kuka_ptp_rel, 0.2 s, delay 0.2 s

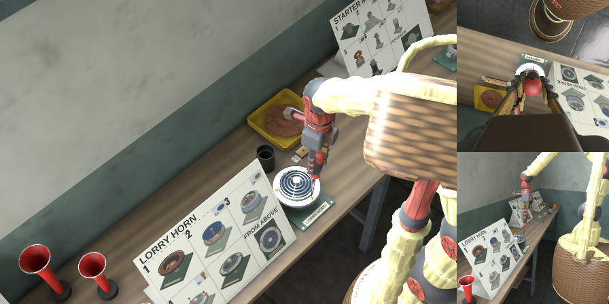R joints -11 -6 27 112 0 46 151, 457 81 255, 1 0 -100, -65 76 -1, 30. Torso joints 260. Base. Camera -312 505 1552, 56 -14 -82, -34 -94 -7

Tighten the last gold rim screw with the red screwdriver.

PTP_REL {A1 0.02, A2 -0.03, A3 0.05, A4 -0.05, A5 0.17, A6 -0.03, A7 -22.37}
GRIP(0.3)
